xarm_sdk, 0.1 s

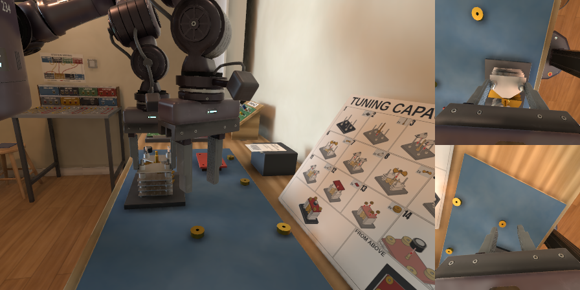R 456 -236 993, 0 0 -100, -92 -39 0, 40. L 397 -51 954, 0 0 -100, -99 11 0, 69. Base. Camera 380 -562 1148, 29 91 -29, 96 -29 4
right.set_servo_cartesian([456.0, -236.0, 993.1, 179.8, -0.2, -67.2])
right.set_gripper_position(306)
left.set_servo_cartesian([396.7, -51.0, 953.7, -180.0, 0.1, -96.3])
left.set_gripper_position(534)
base.move(0.0, 0.0, 0.0)

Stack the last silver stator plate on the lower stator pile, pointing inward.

left.set_servo_cartesian([396.9, -51.1, 947.0, -180.2, 0.0, -96.4])
left.set_gripper_position(503)
base.move(0.1, -0.1, 0.0)
